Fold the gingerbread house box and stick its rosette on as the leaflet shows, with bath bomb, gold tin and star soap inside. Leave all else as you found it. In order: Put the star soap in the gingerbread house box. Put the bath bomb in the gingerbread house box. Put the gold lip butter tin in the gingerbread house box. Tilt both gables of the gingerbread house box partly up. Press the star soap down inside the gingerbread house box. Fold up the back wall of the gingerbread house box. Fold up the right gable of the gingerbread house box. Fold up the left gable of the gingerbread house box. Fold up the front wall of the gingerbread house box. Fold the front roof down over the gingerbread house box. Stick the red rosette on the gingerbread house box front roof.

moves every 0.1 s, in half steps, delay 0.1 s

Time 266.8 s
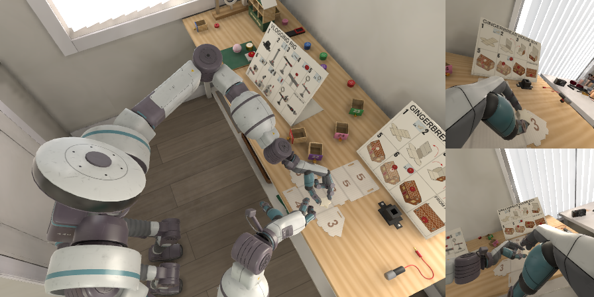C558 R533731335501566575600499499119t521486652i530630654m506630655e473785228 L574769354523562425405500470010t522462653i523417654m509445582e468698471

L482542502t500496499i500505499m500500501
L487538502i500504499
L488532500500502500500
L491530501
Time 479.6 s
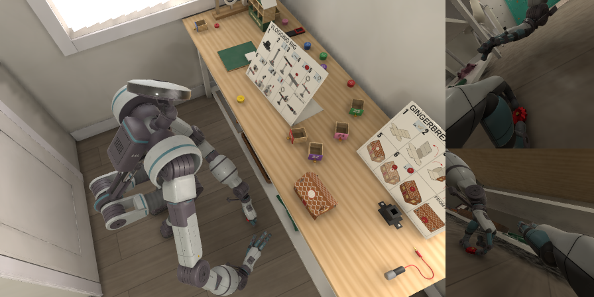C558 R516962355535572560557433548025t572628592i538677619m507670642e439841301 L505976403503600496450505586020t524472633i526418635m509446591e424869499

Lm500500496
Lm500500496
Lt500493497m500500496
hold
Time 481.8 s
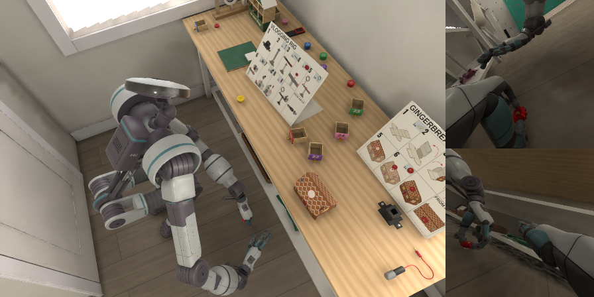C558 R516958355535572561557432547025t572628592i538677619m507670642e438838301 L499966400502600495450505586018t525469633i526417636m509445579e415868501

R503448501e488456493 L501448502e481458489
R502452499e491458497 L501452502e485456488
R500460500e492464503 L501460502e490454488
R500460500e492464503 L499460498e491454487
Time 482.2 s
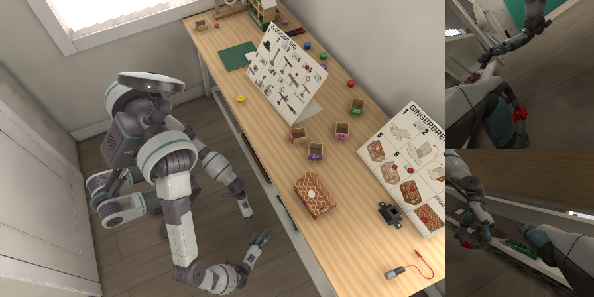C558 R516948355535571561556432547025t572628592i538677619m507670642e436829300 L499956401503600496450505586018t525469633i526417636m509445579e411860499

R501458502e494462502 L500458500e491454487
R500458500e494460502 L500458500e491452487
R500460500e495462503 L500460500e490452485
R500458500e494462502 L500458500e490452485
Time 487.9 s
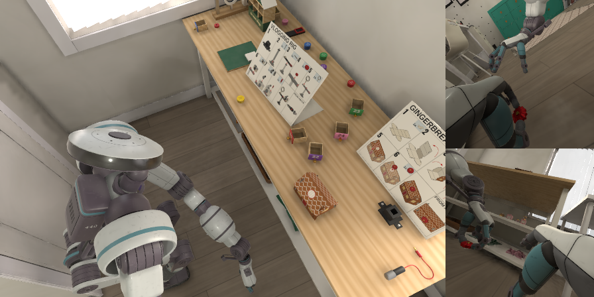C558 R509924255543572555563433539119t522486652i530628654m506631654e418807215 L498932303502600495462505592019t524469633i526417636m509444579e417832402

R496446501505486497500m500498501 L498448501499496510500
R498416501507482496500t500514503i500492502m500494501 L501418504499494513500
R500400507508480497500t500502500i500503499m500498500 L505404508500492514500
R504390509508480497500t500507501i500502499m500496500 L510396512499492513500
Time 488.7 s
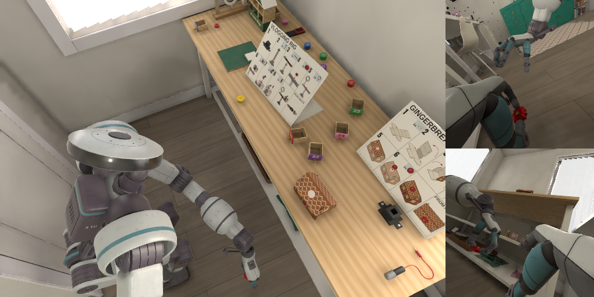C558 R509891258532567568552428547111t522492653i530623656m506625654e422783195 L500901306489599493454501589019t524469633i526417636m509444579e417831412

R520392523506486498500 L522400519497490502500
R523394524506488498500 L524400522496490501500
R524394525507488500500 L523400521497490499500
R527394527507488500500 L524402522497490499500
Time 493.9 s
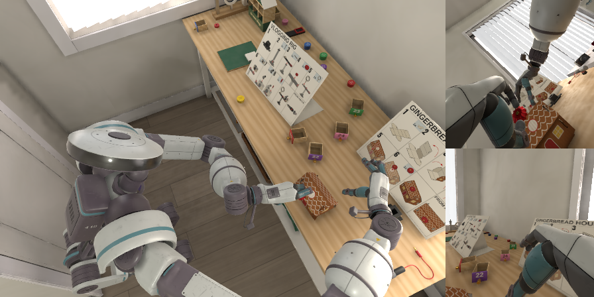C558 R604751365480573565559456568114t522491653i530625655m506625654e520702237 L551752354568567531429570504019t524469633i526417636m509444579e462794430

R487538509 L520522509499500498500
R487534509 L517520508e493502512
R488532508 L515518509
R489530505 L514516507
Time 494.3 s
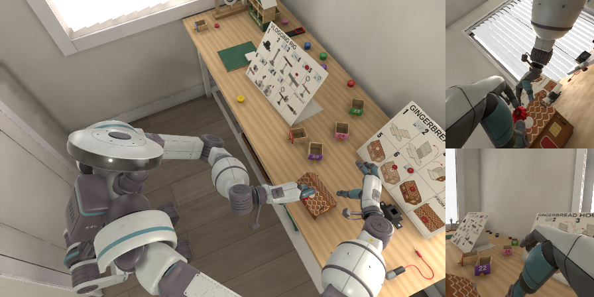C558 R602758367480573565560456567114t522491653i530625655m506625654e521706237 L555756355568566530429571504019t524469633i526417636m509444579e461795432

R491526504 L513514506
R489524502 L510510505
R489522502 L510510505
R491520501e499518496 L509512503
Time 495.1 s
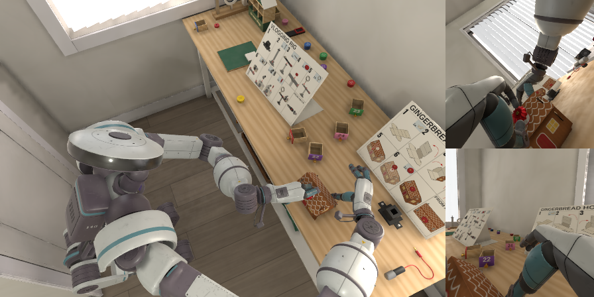C558 R598766368480573565559456567114t522491653i530625655m506625654e521711235 L560760357568566530430571504019t524469633i526417636m509444579e459796434

hold
hold
R502500499
L500498500
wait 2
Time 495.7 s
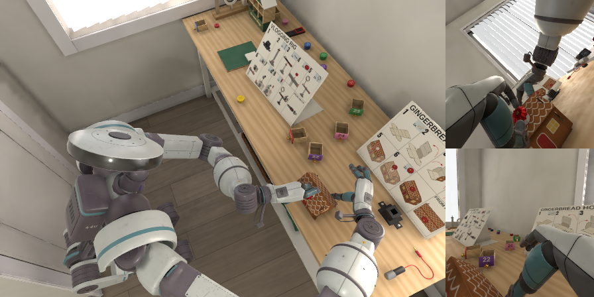C558 R598766367480573565559456567114t522491653i530625655m506625654e521711236 L559760357568566530430571504019t524469633i526417636m509444579e459796434

hold
L506508501
L512514504
L513516506
L510512505
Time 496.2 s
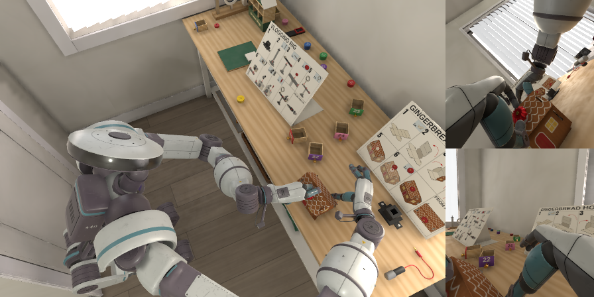C558 R598766367480573565559456567114t522491653i530625655m506625654e521711236 L561762358568566530429571504019t524469633i526417636m509444579e459797434

L507510503
L507508503
L504506502e501496504
L504508502
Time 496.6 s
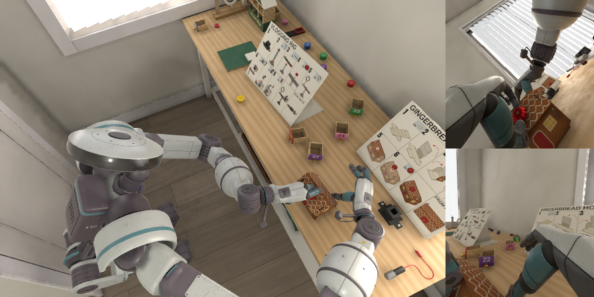C558 R598766367480573565559456567114t522491653i530625655m506625654e521711236 L562763358568566530430571504019t524469633i526417636m509444579e458797434

L504508502
hold
hold
hold
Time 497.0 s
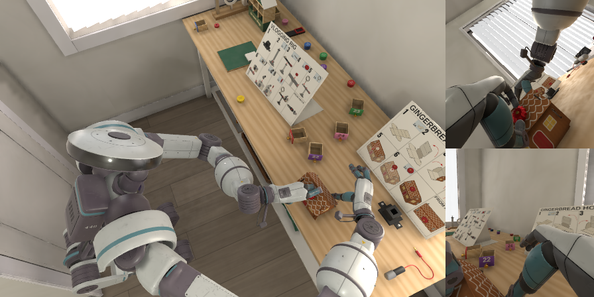C558 R598766367480573565559456567114t522491653i530625655m506625654e521711236 L562764358569566530430571504019t524469633i526416635m509444579e458797435

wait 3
L503504501
L501502502
L500500500
L499500498
L496500498
L496500498501500497500
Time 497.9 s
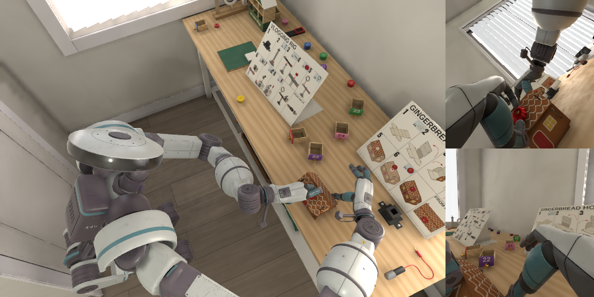C558 R598766368480573565559456567114t522491653i530625655m506625654e521711236 L562764358568566530430571503019t524469633i526416635m509444579e458797434

L496498498502500496500
L496500498502500496500
L497500499502500496500
L497500499
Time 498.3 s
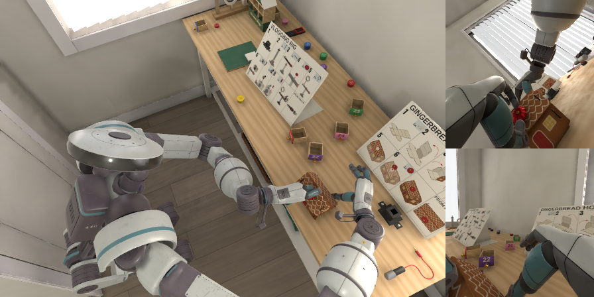C558 R598766367480573565559456567114t522491653i530625655m506625654e521711236 L562763358570565531431572504019t524469633i526416635m509444579e458797434

L499498498501500497500
hold
L500500500
hold
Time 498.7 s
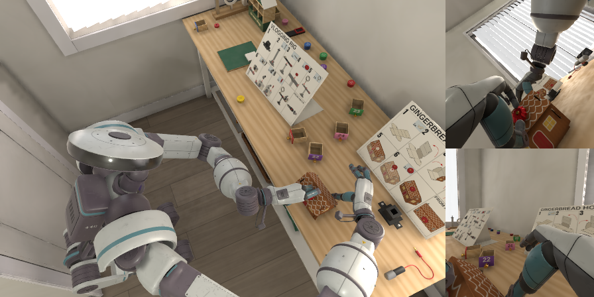C558 R598766367480573565560456567114t522491653i530625655m506625654e521711236 L561763358571563532433574505019t524469633i526416636m509444579e457798435

hold
L494492499498500504500
L491484497497500507500
L492484498497500507500
L497492499e509490499
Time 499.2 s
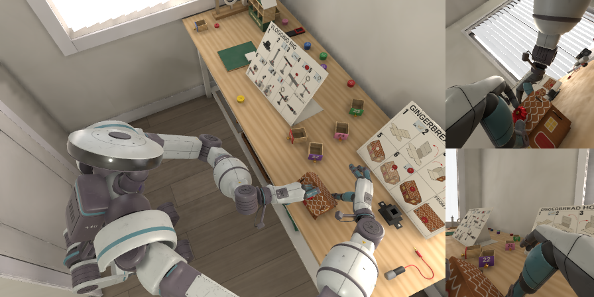C558 R598766367480573565559456567114t522491653i530625655m506625654e521711236 L560761357569565531430572504019t524469633i526416636m509444579e458797434

L503502501499500503500
L508508505
L510512505
L510512505
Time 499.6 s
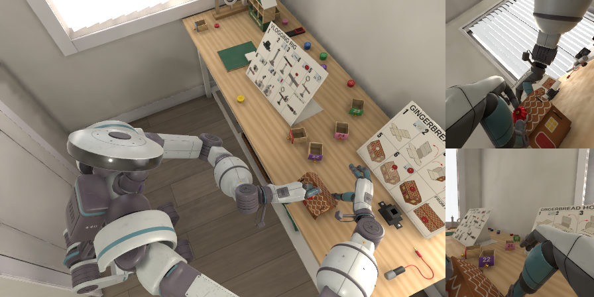C558 R598766367480573565560456567114t522491653i530625655m506625654e521711236 L561762358568567530429571503019t524469633i526416636m509444579e459796434

L509510503
L507510503
L505508504
L505508504
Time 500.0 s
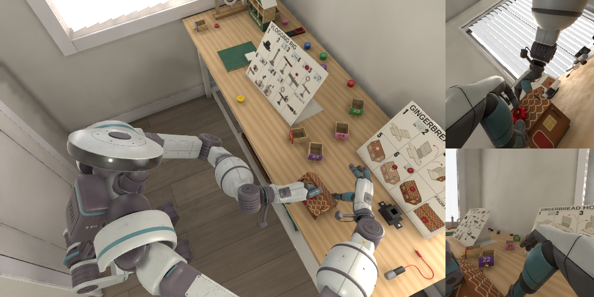C558 R598766367480573565559456567114t522491653i530625655m506625654e521711236 L562764358568567530429571503019t524469633i526416635m509444579e458797434

L507512503
L508514505
hold
Lt501495498
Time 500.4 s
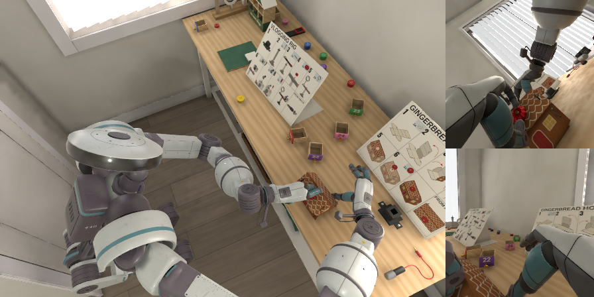C558 R598766367480573565559456567114t521491653i530625655m506625654e521711236 L563764358569566530430571503018t524468632i526416635m509444579e458797434

hold
hold
hold
Rt501499500
hold
hold
Rt501498499
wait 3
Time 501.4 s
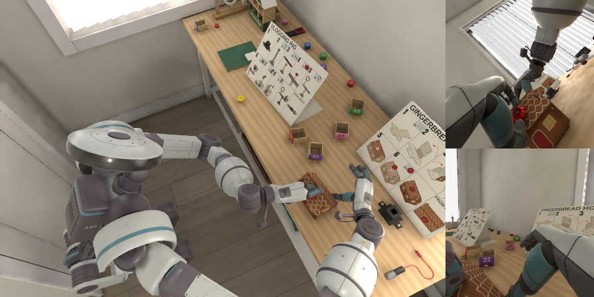C558 R598766367480573565559456567113t521492653i530625655m506625654e521711236 L563764358569566530430571504018t524468632i526416635m509444579e457797434

hold
L504508502
L503504501
Rt500497500 L500502500
L499498498
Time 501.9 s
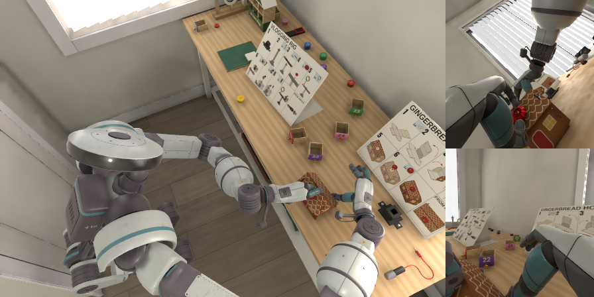C558 R598766368479573565559456568113t521491653i530625655m506625654e521711236 L563764358568566530430571504018t524469633i526416635m509444579e458797434

L496498498502500499500
L496500498502500496500
L496500498e501498504
L496500498502500496500e501496504
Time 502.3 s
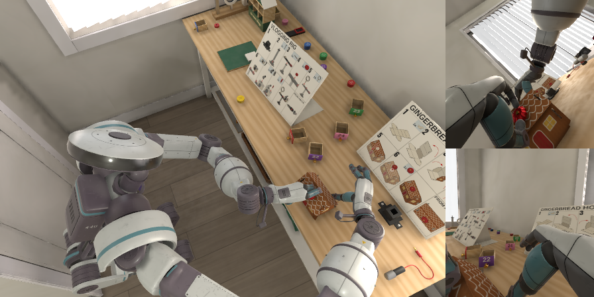C558 R598766367480573565559456567115t521489653i530625655m506625654e521711236 L562763358569565531430572504018t525469633i526416635m509444579e457798434

Rt501500500 L497500499502498496500e498498504
L496500498502500496500e497502502
Rt500501500 L498500497501500497500e498502501
R500500500
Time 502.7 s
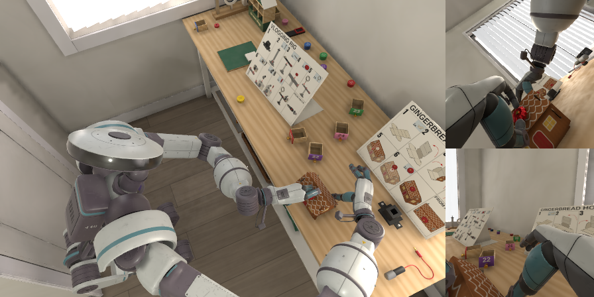C558 R598766367480573565559456567115t522490653i530625655m506625654e521711236 L561763358571563532432574505018t525468633i526416636m509444579e457797435

L500500500
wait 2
L500498500
L499498498
L497498499
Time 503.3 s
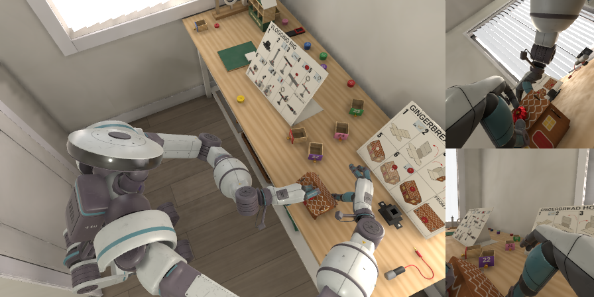C558 R598766367480573565559456567114t521490653i530625655m506625654e521711236 L561763358571563532433574505018t525468633i526416636m509444579e457797435

L497498499
hold
hold
hold
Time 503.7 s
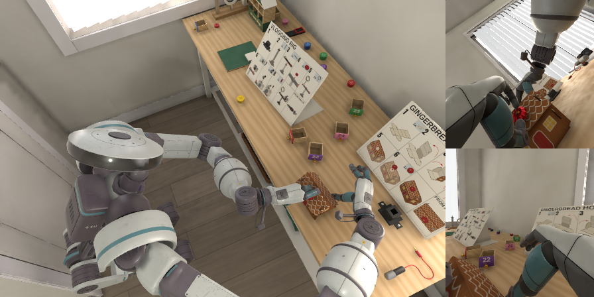C558 R598766367480573565559456567114t521490653i530625655m506625654e521711236 L561763358571563532433574505018t525468633i526416636m509444579e457797435

L492490495499500503500
L484478494498500504500
L478472493498500504500
L481474493499500506500
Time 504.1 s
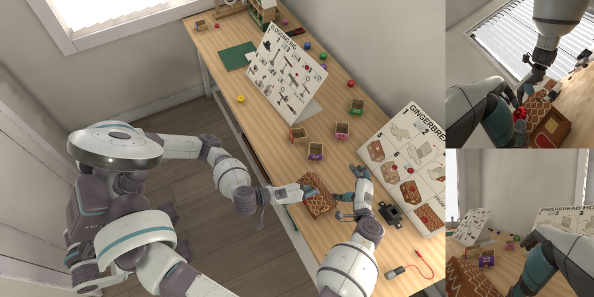C558 R598766367480573565559456567114t521490653i530625655m506625654e521711236 L559760357570564531431573504018t525468633i526416636m509444579e458797434

L487480494499500506500
L491486497498500504500e509492496
L497498499
L507506503
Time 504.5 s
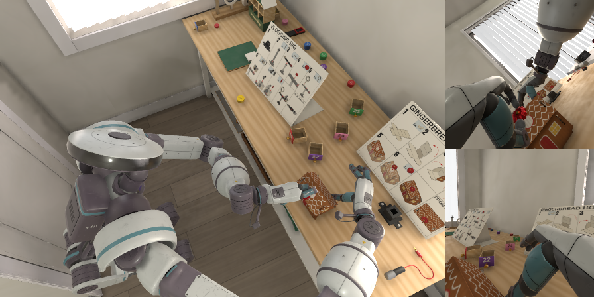C558 R598766367480573565560456567114t521490653i530625655m506625654e521711236 L556756356568567530429571503018t525468633i526416636m509444579e460796432

L513516506t499496499i501512495
L517518508
L518520510
L517518508
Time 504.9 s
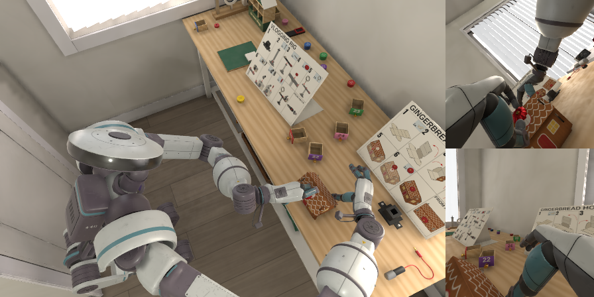C558 R598766367480573565560456567114t521490653i530625655m506625654e521711236 L559759357568567530429571503018t525469633i525417636m509444579e459796433

L514516507
L510512505
L507508503
L504506502e500496507
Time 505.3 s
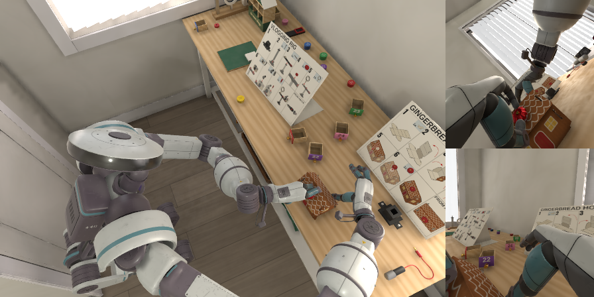C558 R598766367480573565560456567114t521490653i530625655m506625654e521711236 L561763358568567530429571503018t525469633i525417636m509444579e458797434

hold
L501500502
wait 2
L503500501t499498499i501506497
Lt501500500i500501500
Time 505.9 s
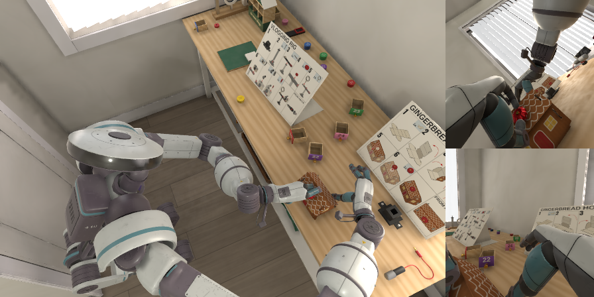C558 R598766367480573565560456567114t521490653i530625655m506625654e521711236 L562763358568567530429571503018t525469633i525417636m509444579e458797434

L503500501t500501500i500499500
L503500501
Lt500502500i500499500
Lt500502500i500498500
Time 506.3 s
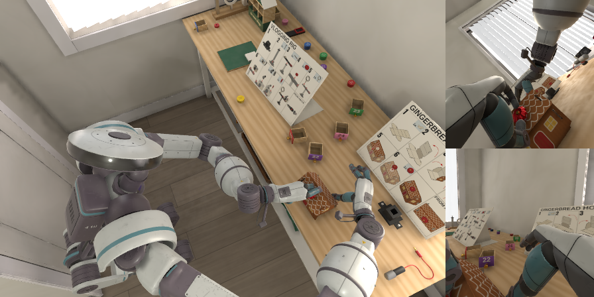C558 R598766367480573565559456567114t521491653i530625655m506625654e521711236 L562763358568567530429571503019t525469633i525416636m509444579e458797434

Lt500505501i500496500
Lt500503500
Li499497500m500501505
Lt499499499i499499499m500500507
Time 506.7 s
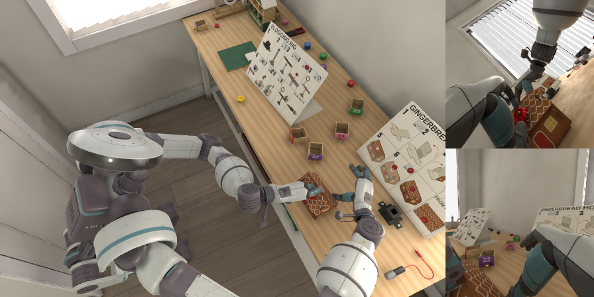C558 R598766368480573565559456567114t521491653i530625655m506625654e521711236 L562763358568567530429571503024t525473634i525413636m509444579e458797434

Li500500499m500500507
Lt499499500m500500507
Lm500501506
Lm500501506
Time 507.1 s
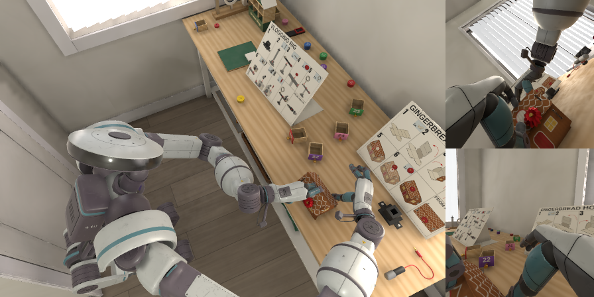C558 R598766368480573565559456567114t521491653i530625655m506625654e521711236 L562763358568567530429571503024t524473633i525412635m509444587e458797434

hold
hold
hold
hold
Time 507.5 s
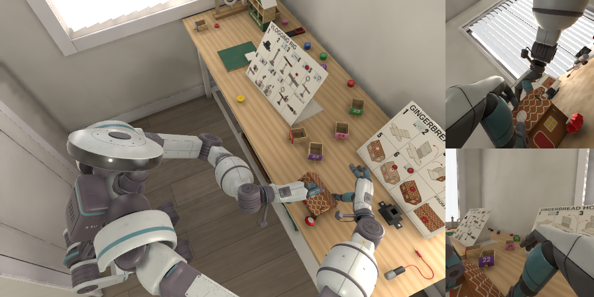C558 R598766367480573565559456567114t521491653i530625655m506625654e521711236 L562763359568567530429571503024t524473633i525412635m509446593e458797434

hold
hold
hold
hold
